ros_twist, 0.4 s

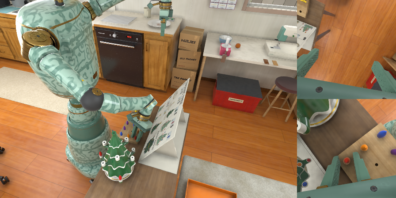R 442 -266 31, -25 -34 -91, -82 58 1, 27. L 517 230 429, 0 0 -100, 0 100 0, 110. Base. Camera 585 -862 824, -10 75 -65, 99 15 2

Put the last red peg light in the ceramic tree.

right_twist: {linear: {x: 0.001, y: 0.000, z: 0.001}, angular: {x: 0.00, y: 0.00, z: 0.00}}
right_gripper: {position: 0.009}
left_twist: {linear: {x: 0.000, y: 0.000, z: 0.000}, angular: {x: 0.00, y: 0.00, z: 0.00}}
left_gripper: {position: 0.110}
cmd_vel: {linear: {x: 0.000, y: 0.000}, angular: {z: 0.000}}
